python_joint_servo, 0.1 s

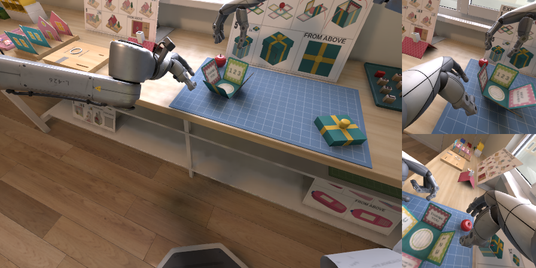R joints 95 58 -79 87 110 -55 0, 743 -156 118, -7 5 -100, 67 74 -1, 62, tips 12 12 134, 25 91 135, 6 90 135, -11 90 132. L joints 89 54 -96 120 25 -40 143, 639 -33 51, 4 -70 -71, -100 -6 0, 24, tips 15 -23 122, 17 -79 124, 7 -47 80, -11 -44 71. Torso joints 504. Base. Head -5 51. Camera 132 -7 397, 63 -6 -78, -9 -100 0
right.servo_j([1.661, 1.014, -1.386, 1.510, 1.914, -0.956, 0.004])
right.gripper.move(0.062)
right.move_thumb(0.012, 0.012, 0.134)
right.move_index(0.025, 0.091, 0.135)
right.move_middle(0.006, 0.090, 0.135)
right.move_ring(-0.011, 0.090, 0.132)
left.servo_j([1.547, 0.943, -1.677, 2.098, 0.441, -0.698, 2.493])
left.gripper.move(0.024)
left.move_thumb(0.015, -0.023, 0.122)
left.move_index(0.017, -0.079, 0.124)
left.move_middle(0.007, -0.047, 0.080)
left.move_ring(-0.011, -0.044, 0.071)
torso.move(0.504)
base.move(0.000, 0.000, 0.000)
head.move(-0.093, 0.882)

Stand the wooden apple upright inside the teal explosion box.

right.servo_j([1.658, 0.920, -1.405, 1.394, 1.852, -0.933, -0.047])
right.gripper.move(0.055)
right.move_thumb(0.012, 0.015, 0.134)
right.move_index(0.025, 0.088, 0.135)
right.move_middle(0.006, 0.088, 0.135)
right.move_ring(-0.011, 0.089, 0.132)
left.servo_j([1.543, 0.942, -1.675, 2.096, 0.438, -0.696, 2.495])
